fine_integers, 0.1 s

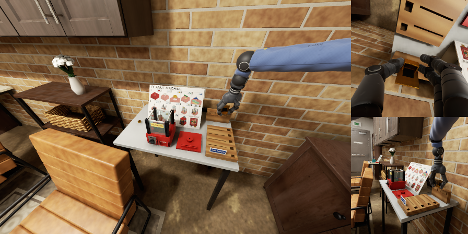R 839 -309 114, 23 -1 -97, -7 100 -3, 35, tips 0 -24 179, 15 36 178, -15 31 180. Base. Head 4 37. Camera 136 -8 586, 80 6 -60, 7 -100 -1
83882,-30860,11358,-1073,29124,-337,3505,0,-2425,17941,1517,3557,17827,-1517,3104,18046,0,0,0,705,6482

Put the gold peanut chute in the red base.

80828,-27133,11337,-1077,29149,-337,2013,0,-1430,17652,1517,3591,17818,-1517,1804,17727,9,2,0,703,6483
